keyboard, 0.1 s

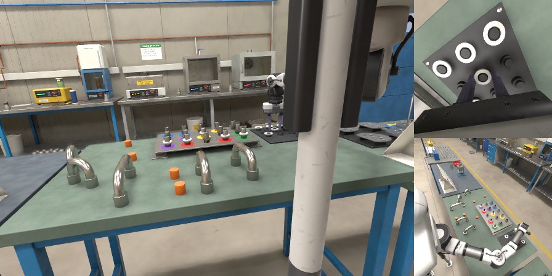R 315 285 1068, 1 100 0, 99 -1 -16, 36. Base. Camera 313, -2 29 96, 100 6 0

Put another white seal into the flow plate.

> a1 r4 x11
